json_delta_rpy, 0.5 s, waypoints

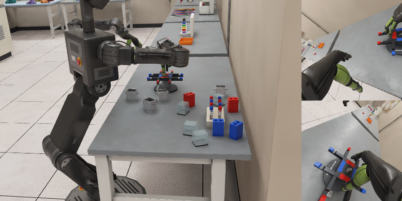R 487 14 963, 2 -3 -100, 64 77 -1, 95, tips 15 -9 124, 24 101 126, 7 103 125, -10 41 64, -21 40 58. L 422 275 1048, 0 0 -100, -100 0 0, 96, tips 15 12 123, 21 -106 124, 4 -106 125, -13 -107 122, -28 -104 102. Base. Camera -639 -1641 1606, 48 79 -38, 84 -54 -5

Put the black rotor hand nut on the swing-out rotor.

{"right": {"position": {"x": -0.9, "y": 0.2, "z": -0.1}, "grip": 0.79, "thumb": {"thumb_x": 0.0, "thumb_y": -3.0, "thumb_z": -1.0}, "index": {"index_x": -6.3, "index_y": 4.6, "index_z": -1.9}, "middle": {"middle_x": -1.2, "middle_y": -52.8, "middle_z": -27.0}, "ring": {"ring_x": 0.0, "ring_y": 0.0, "ring_z": 0.9}, "little": {"little_x": 0.6, "little_y": -0.1, "little_z": 0.6}}, "left": {"position": {"x": 0.0, "y": 0.0, "z": 0.1}}, "base": {"forward": -0.2, "left": 0.1, "turn_left": 0.0}}
